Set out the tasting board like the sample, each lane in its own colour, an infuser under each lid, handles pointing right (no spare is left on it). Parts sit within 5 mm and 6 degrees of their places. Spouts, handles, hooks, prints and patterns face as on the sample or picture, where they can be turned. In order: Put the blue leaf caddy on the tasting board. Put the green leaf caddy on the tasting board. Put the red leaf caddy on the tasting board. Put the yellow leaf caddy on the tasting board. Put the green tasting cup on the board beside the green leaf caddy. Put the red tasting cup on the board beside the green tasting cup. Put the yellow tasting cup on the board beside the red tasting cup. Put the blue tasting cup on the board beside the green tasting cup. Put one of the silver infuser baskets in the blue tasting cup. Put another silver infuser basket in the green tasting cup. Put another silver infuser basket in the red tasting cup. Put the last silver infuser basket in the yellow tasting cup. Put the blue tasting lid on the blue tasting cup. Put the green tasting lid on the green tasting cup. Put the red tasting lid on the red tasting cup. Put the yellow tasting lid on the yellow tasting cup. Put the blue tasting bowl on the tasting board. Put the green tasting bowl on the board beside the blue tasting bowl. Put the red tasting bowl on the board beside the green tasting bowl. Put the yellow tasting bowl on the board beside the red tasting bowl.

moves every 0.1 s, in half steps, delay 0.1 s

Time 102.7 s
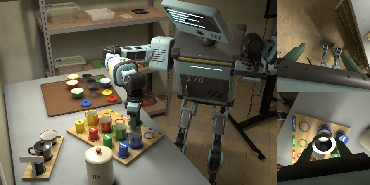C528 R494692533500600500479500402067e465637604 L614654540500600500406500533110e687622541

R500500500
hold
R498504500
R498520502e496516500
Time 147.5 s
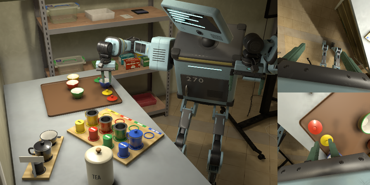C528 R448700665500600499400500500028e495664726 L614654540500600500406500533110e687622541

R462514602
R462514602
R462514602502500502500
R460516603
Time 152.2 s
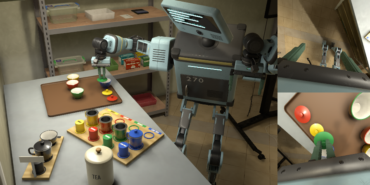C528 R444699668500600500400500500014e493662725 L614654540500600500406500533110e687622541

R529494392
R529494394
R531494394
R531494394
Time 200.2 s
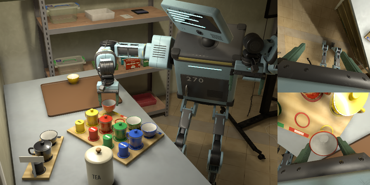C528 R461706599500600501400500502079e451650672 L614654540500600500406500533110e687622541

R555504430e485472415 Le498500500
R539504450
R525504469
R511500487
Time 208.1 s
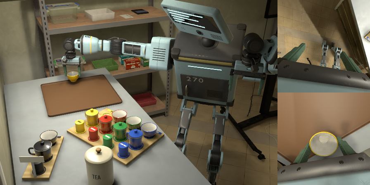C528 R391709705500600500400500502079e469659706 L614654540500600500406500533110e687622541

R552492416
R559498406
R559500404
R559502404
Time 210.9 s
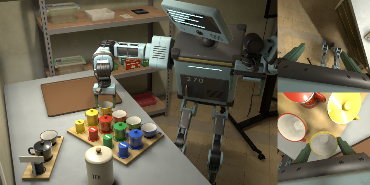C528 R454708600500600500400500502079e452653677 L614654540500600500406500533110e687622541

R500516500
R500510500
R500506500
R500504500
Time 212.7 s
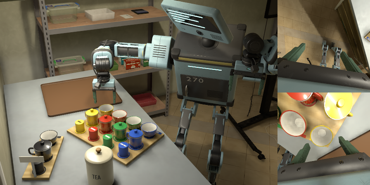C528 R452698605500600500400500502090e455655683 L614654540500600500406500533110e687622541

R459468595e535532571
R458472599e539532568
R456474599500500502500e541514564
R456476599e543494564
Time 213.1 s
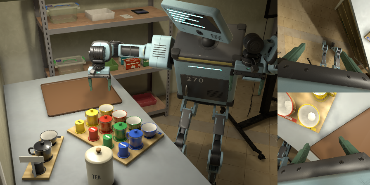C528 R443691626501600500400501502090e463661698 L614654540500600500406500533110e687623541

R456476599e545478564
R458474597e544468560
R461476590e537478547
R464478580e527494531
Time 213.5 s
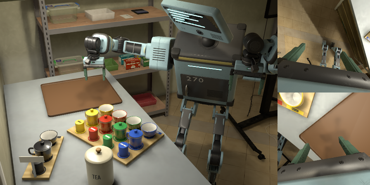C528 R434685647500600499400500502090e473656710 L614654540500600500406500533110e687622541

R474486559e516502518
R484492536e513498511
R494496517
hold
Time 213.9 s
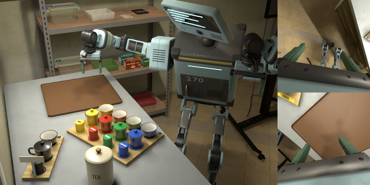C528 R429682659500600500400500502090e476656713 L614654540500600500406500533110e687622541

R500500498
hold
hold
hold
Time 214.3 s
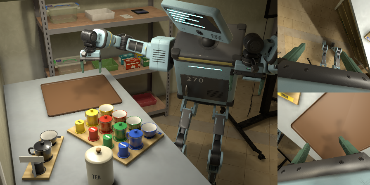C528 R429682659500600500400500502090e476656713 L614654540500600500406500533110e687622541

R500500500
hold
hold
hold
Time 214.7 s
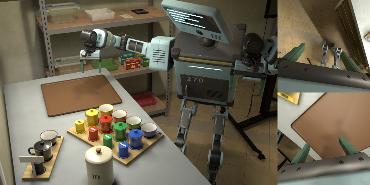C528 R429682659500600500400500502090e476656713 L614654540500600500406500533110e687622541

hold
hold
hold
hold
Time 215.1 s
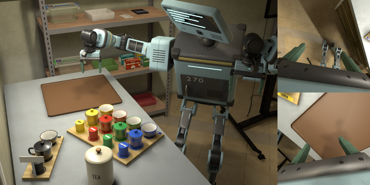C528 R429682659500600500400500502090e476656713 L614654540500600500406500533110e687622541

done
